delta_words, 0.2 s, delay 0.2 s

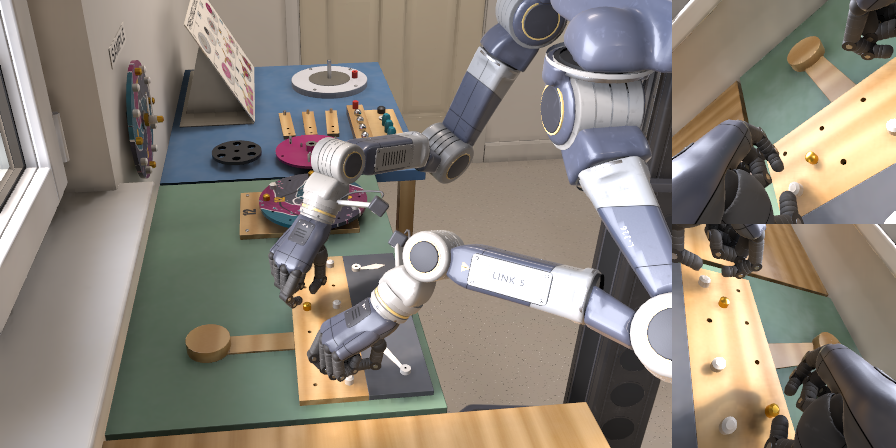R -57 742 971, 0 100 0, -60 0 -80, 12, tips 18 28 106, 17 66 108, 6 43 74, -10 40 66, -21 39 59. L 11 741 793, 0 100 0, 99 0 11, 12, tips 18 -28 106, 18 -66 107, 6 -43 74, -10 -40 66, -21 -39 59. Base. Camera 760, 0 52 85, 100 1 0

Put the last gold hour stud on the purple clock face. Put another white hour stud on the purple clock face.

R right 1 down 22 close 4t500501500i500496499m500500500r500500500l500500501 L right 2 down 23 near 1 tipaway 0 close 4t500499500i500503500m500500500r500500500l500500501 B500500500
